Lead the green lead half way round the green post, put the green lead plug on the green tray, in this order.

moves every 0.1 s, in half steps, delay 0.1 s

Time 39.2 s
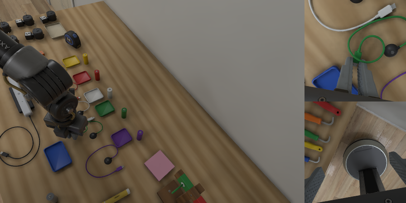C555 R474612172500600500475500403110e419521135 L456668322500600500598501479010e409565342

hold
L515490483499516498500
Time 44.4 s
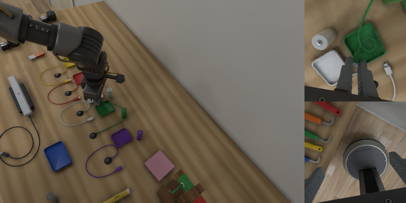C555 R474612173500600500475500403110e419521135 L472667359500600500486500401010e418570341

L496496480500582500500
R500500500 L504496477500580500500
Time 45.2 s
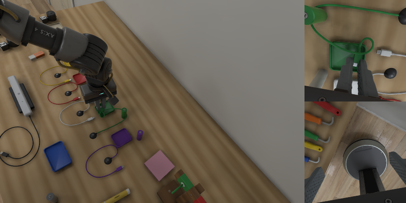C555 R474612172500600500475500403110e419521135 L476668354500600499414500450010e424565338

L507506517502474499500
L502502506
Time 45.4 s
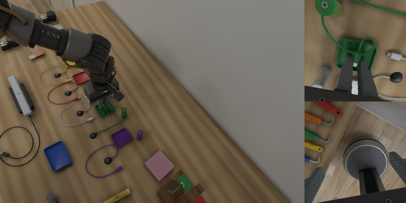C555 R474612173500600500475500403110e419521135 L477669357500600499419499442010e425568339

hold
hold
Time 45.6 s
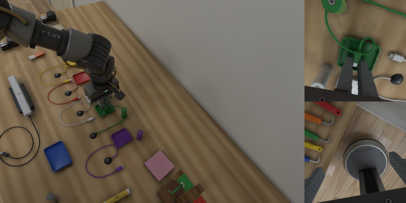C555 R474612173500600500475500403110e419521135 L477670358500600500422500438010e425568339

hold
L498506501
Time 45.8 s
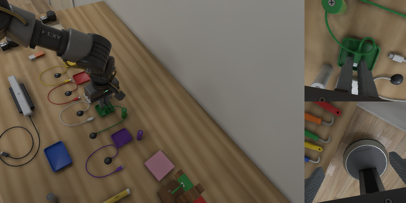C555 R474612172500600500475500403110e419521135 L477670357500600500422500438010e425568339

L496510501
L498510501
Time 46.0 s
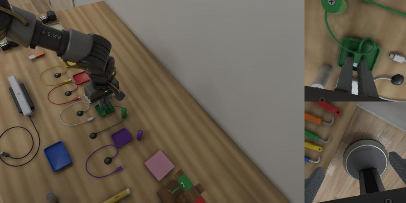C555 R474612173500600500475500403110e419521135 L477670358500600500422500438010e425569339

L500506500
hold
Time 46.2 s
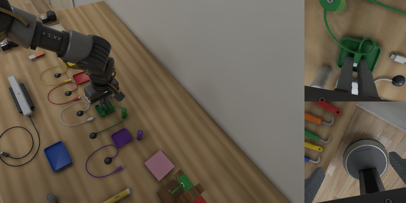C555 R474612172500600500475500403110e419521135 L477671358500600500422500438010e425569339

hold
hold
L499500498500500500510
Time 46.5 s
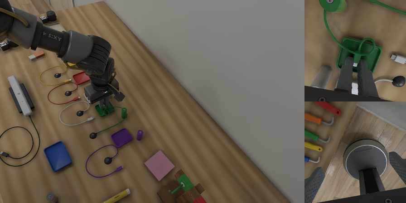C555 R474612172500600500475500403110e419521135 L477672358500600500422500438010e426570339

L499498496
L499488498
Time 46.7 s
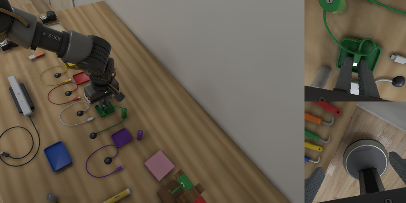C555 R474612172500600500475500403110e419521135 L477672357500600500422500438019e425570339

L500470500
L500446500
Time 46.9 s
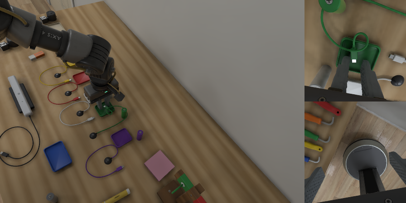C555 R474612173500600500475500403110e419521135 L477670357500600500422500438020e425569339

L497426499e487456488
L493412492e479448485
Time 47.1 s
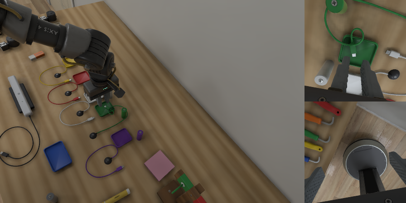C555 R474612173500600500475500403110e419521135 L477664357500600500422500438020e424566338

L487408484
L483420479
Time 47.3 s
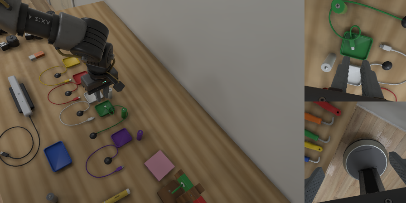C555 R474612173500600500475500403110e419521135 L476655356500600500422500438020e422560337

L483440479
L489468487
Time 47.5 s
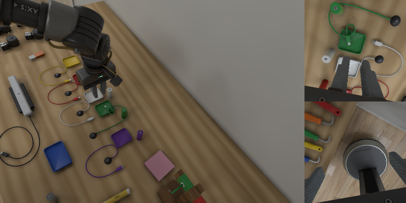C555 R474612172500600500475500403110e419521135 L474647354501600500422501438020e419554335

L496490495
hold
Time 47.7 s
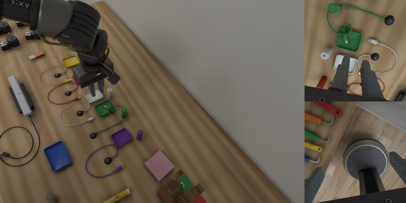C555 R474612172500600500475500403110e418521135 L473644353501600500422501438020e417551333

hold
hold
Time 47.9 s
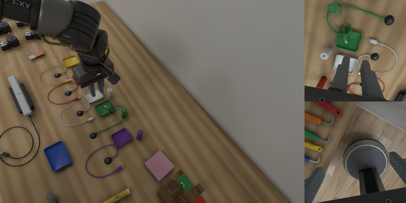C555 R474612173500600500475500403110e419521135 L473644353500600500422500438020e417551333

hold
hold
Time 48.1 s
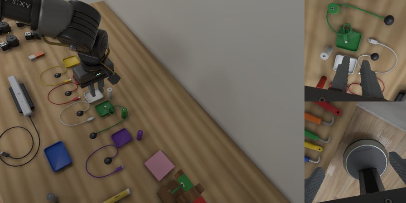C555 R474612172500600500475500403110e419521135 L473644353500600500422500438020e417551333

hold
hold
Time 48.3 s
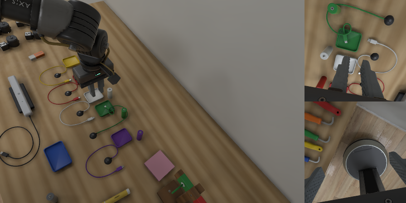C555 R474612172500600500475500403110e419521135 L473644353500600500422500438020e417551333

hold
hold
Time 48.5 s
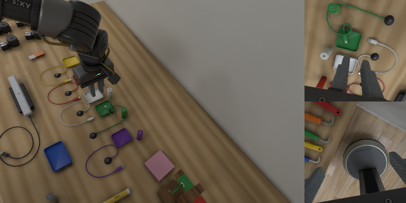C555 R474612173500600500475500403110e419521135 L473644353500600500422500438020e417551333

hold
hold
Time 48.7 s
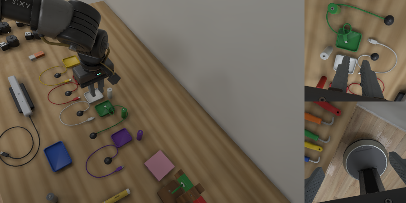C555 R474612172500600500475500403110e419521135 L473644353500600500422500438020e417551333

hold
hold
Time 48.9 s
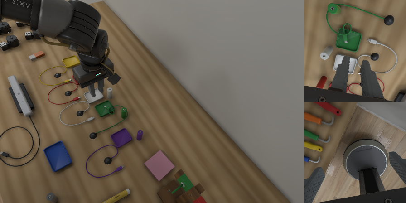C555 R474612172500600500475500403110e418521135 L473644353500600500422500438020e417551333

done
